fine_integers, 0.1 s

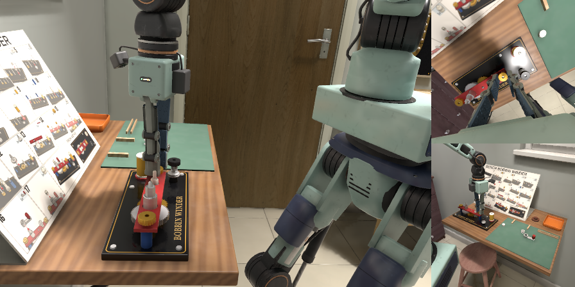R 491 -64 877, 0 0 -100, -66 -75 0, 23. Base. Camera 689 492 1137, -46 -81 -35, -88 47 7
49068,-6351,87747,-29366,11084,21,2339,0,0,0

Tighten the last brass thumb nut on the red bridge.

49001,-6441,87750,-29358,11259,56,1935,-6,20,-1
